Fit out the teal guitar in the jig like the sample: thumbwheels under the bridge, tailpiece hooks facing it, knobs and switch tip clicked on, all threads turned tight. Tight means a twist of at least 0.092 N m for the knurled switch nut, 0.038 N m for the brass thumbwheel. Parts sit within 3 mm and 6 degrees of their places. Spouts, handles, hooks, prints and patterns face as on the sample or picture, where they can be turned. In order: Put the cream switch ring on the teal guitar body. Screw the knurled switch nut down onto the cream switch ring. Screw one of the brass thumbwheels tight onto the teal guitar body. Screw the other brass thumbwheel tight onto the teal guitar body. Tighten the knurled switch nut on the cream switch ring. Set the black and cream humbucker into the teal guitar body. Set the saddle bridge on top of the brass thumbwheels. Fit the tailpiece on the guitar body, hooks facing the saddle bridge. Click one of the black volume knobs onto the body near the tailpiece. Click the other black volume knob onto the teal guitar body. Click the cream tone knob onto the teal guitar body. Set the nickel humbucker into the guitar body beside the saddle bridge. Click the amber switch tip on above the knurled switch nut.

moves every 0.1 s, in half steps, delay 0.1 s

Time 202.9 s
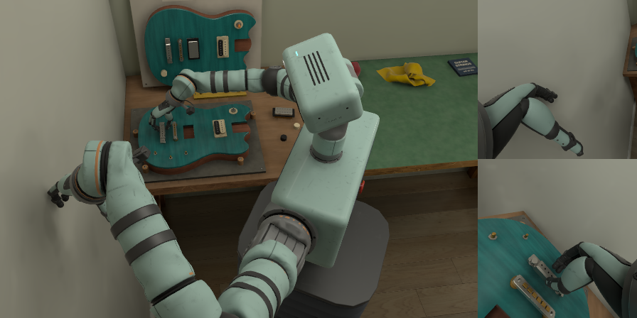C551 R441791519500600501402500480019t512526604i515557605m504557605e536737518 L437675356500600500592500461081t513510603i518411604m504410605e498660291

R545448491500472500500i502504500m500504500
R576476486500466500500i502500500
R595490484497464500500
R600496484497464500500
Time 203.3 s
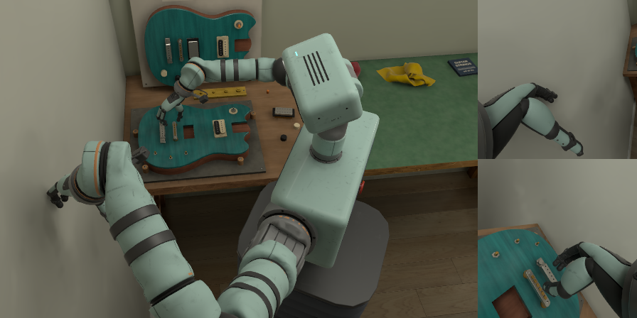C551 R453782517499600502409500459032t512518604i517563605m504562605e544732524 L437675356500600500592500461081t513510603i518411604m504410605e498660291

R598498484499462499500
R592498484499462499500
R588498483499464499500
R583500482499464499500
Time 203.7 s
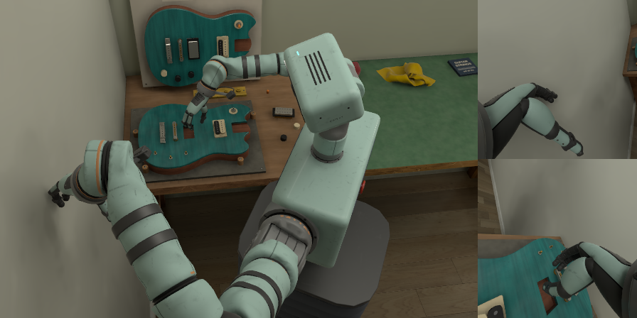C551 R474781513499600501424499435032t512517604i518562605m504562605e560730529 L437675356500600500592500461081t513510603i518411604m504410605e498660291

R582498483499464499500
R583498484499464499500
R585498483499464499500
R588498480499464499500
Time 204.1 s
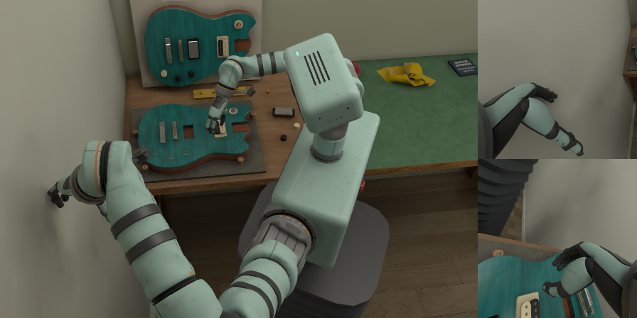C551 R491782509499600501444500417032t512517604i518562605m504562605e573725531 L437675356500600500592500461081t513510603i518411604m504410605e498660291

R588498480499462499500
R588498480499462499500
R588498480499464499500
R589498479500464497500
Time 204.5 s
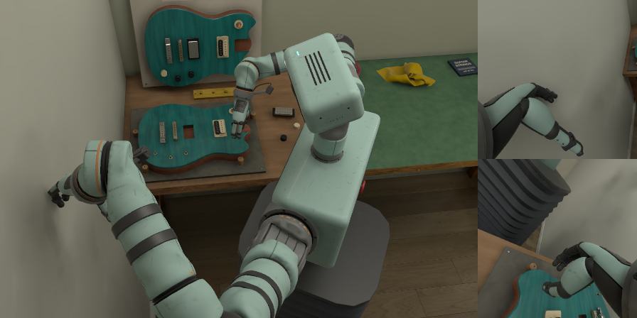C551 R510782505499600500469500405032t512517604i518562605m504562605e583717531 L437675356500600500592500461081t513510603i518411604m504410605e498660291

R592498476500464497500
R596498474499466499500
R599498474500468500500
R600498473500468500500
